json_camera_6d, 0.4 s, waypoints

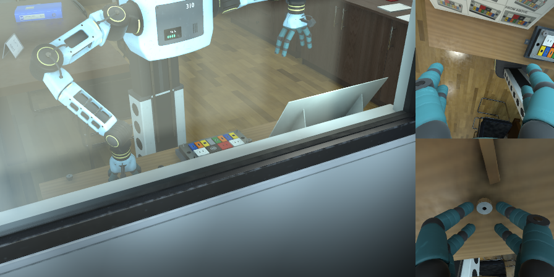R -274 151 1620, -1 74 67, -98 12 -14, 30, tips 19 -23 131, 19 23 131, -19 23 131, -19 -23 131. L 320 -338 1798, 3 86 51, -81 32 -49, 112, tips 19 66 131, 19 -66 131, -19 -66 131, -19 66 131. Base. Camera 966, -3 -86 -51
{"right": {"position": [-0.274, 0.151, 1.620], "rotation": [0.179, 0.664, -0.725, -0.984, 0.116, -0.137], "gripper": 0.030, "thumb": [0.019, -0.023, 0.131], "index": [0.019, 0.023, 0.131], "middle": [-0.019, 0.023, 0.131], "ring": [-0.019, -0.023, 0.131]}, "left": {"position": [0.320, -0.338, 1.798], "rotation": [0.586, 0.397, -0.706, -0.810, 0.316, -0.495], "gripper": 0.112, "thumb": [0.019, 0.066, 0.131], "index": [0.019, -0.066, 0.131], "middle": [-0.019, -0.066, 0.131], "ring": [-0.019, 0.066, 0.131]}, "base": [0.000, 0.000, 0.000]}

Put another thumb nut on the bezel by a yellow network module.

{"right": {"position": [-0.275, 0.151, 1.620], "rotation": [0.179, 0.664, -0.726, -0.984, 0.115, -0.137], "gripper": 0.024, "thumb": [0.019, -0.020, 0.131], "index": [0.019, 0.018, 0.130], "middle": [-0.019, 0.017, 0.130], "ring": [-0.019, -0.017, 0.130]}, "left": {"position": [0.320, -0.339, 1.798], "rotation": [0.586, 0.396, -0.707, -0.810, 0.315, -0.495], "gripper": 0.112, "thumb": [0.019, 0.066, 0.131], "index": [0.019, -0.066, 0.131], "middle": [-0.019, -0.066, 0.131], "ring": [-0.019, 0.066, 0.131]}, "base": [0.000, 0.000, 0.000]}
